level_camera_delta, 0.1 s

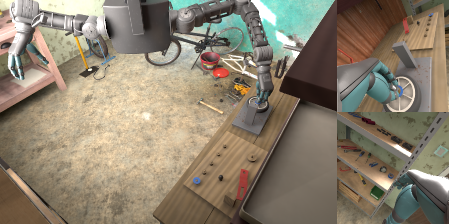R -561 479 757, 12 99 -8, -49 -1 -87, 96, tips 15 -12 123, 21 106 124, 4 106 125, -13 107 122. L 420 790 868, -1 100 0, -13 0 99, 9, tips 15 -36 124, 24 -61 125, 7 -59 125, -10 -43 56. Base. Camera 882, -4 70 71, 100 6 0

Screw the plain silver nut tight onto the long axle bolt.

R500500500 L500500500500528500491t503487495i498510497m499504498r500500500 B500500500
